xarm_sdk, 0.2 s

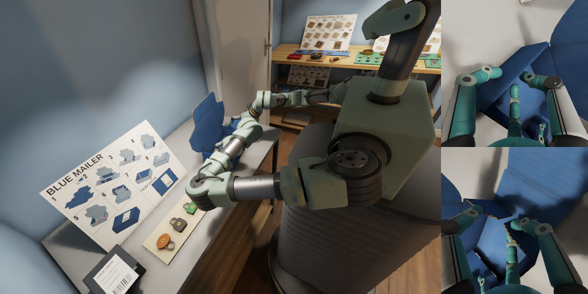R 529 -141 44, 53 7 -85, -85 -6 -53, 39, tips 0 -67 146, 8 -3 143, -6 -3 141. L 512 66 57, 62 2 -79, 78 11 61, 28, tips 0 18 147, 29 -16 146, -13 -7 144. Base. Camera 94 582 677, 48 -59 -65, -84 -53 -13
right.set_servo_cartesian([529.4, -141.1, 44.1, -148.0, 1.4, -85.1])
right.set_gripper_position(232)
right.move_thumb(0.0, -66.8, 145.7)
right.move_index(8.1, -3.2, 142.6)
right.move_middle(-5.6, -3.5, 141.0)
left.set_servo_cartesian([511.6, 66.1, 56.8, 142.0, 3.0, 95.3])
left.set_gripper_position(169)
left.move_thumb(0.0, 18.4, 146.5)
left.move_index(29.2, -15.8, 145.5)
left.move_middle(-13.0, -6.9, 144.1)
base.move(0.0, 0.0, 0.0)

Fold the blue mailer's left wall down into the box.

right.set_servo_cartesian([529.3, -140.7, 39.6, -148.9, 1.4, -85.1])
right.set_gripper_position(141)
right.move_thumb(0.0, -63.1, 146.5)
right.move_index(-4.2, -2.9, 136.9)
right.move_middle(6.0, -3.9, 134.9)
left.set_servo_cartesian([510.4, 72.3, 50.4, 142.3, 1.1, 96.9])
left.set_gripper_position(30)
left.move_thumb(0.0, -11.6, 127.5)
left.move_index(-6.8, 4.2, 124.5)
left.move_middle(16.0, 9.1, 120.1)
base.move(0.1, 0.1, 0.0)
